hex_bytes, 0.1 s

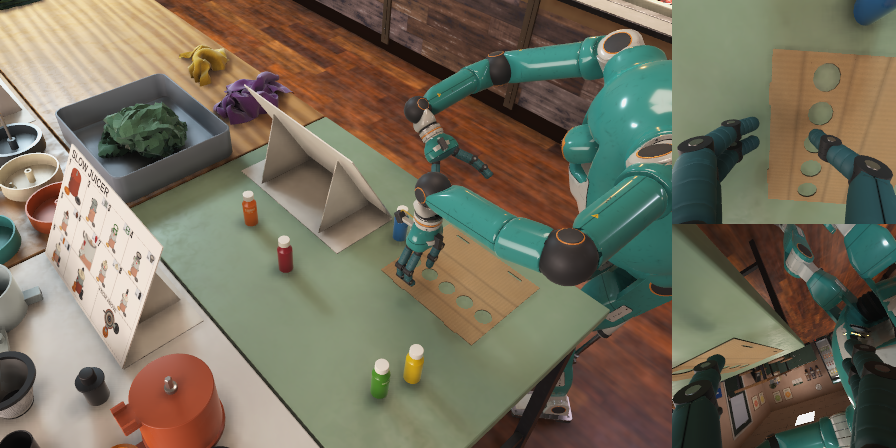R 337 983 1155, 49 55 -68, 87 -30 39, 126, tips 0 -75 146, 12 74 147, -12 74 147. L 194 985 866, -1 100 -2, 75 2 66, 54, tips 0 36 145, 12 -35 146, -12 -35 146. Base. Camera 1052, 0 70 72, 100 -1 0

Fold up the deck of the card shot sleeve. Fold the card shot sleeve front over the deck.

7B57D58307AA88F750000800800800800800800800800800800800800800800800919800800800800800800800800800800800800
